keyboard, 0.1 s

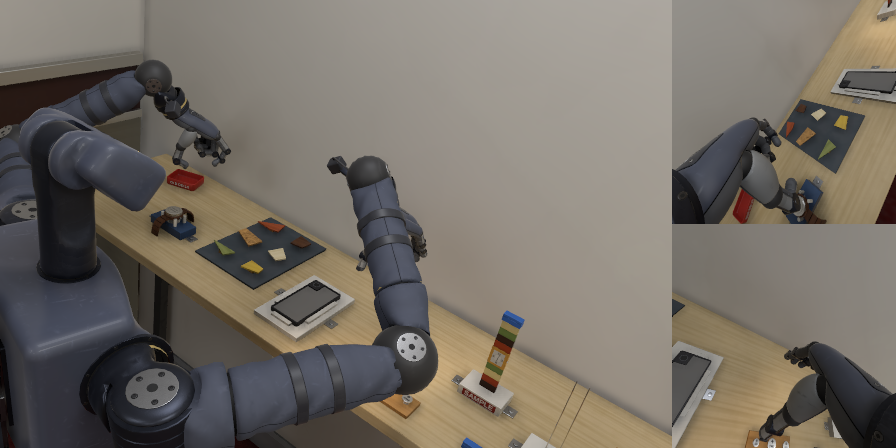R 199 641 1028, 0 100 0, 77 0 63, 96, tips 15 -12 123, 21 106 124, 4 106 125, -13 107 122, -28 104 102. L -197 646 1305, 0 100 0, -91 -1 -40, 33, tips 16 -13 112, 15 -79 110, 6 -44 74, -10 -40 66, -21 -39 59. Camera 855, 8 49 87, 99 -16 0

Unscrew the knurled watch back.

L> a14 f12 w12 e5 x2 thumb 0 -1 0 index 0 0 2
